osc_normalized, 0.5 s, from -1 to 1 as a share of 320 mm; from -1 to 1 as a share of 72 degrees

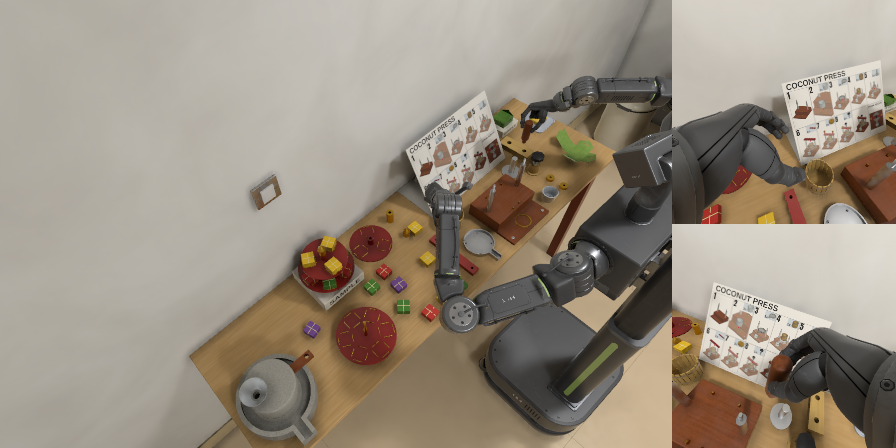R 503 -202 1080, 0 47 -88, 100 0 0, 20, tips 13 21 105, 20 54 105, 5 54 106, -9 35 47, -18 35 43. L 503 201 1071, 0 -57 -82, -100 0 -1, 52, tips 13 -7 105, 20 -72 106, 6 -71 105, -8 -33 56, -18 -33 50. Base. Camera -69 953 2257, 50 -30 -81, -64 -76 -11

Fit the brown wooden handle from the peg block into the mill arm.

[0.000, 0.000, 0.000, 0.000, 0.000, 0.000, 0.86, 0.000, 0.000, 0.000, 0.000, 0.000, 0.000, 0.000, 0.000, 0.000, 0.000, 0.000, 0.000, 0.000, 0.000, 0.000, 0.000, 0.000, 0.000, 0.000, 0.000, 0.000, -0.28, 0.000, 0.000, 0.000, 0.000, 0.000, 0.000, 0.000, 0.000, 0.000, 0.000, 0.000, 0.000, 0.000, 0.000, 0.000, 0.000, 0.294, 0.001]
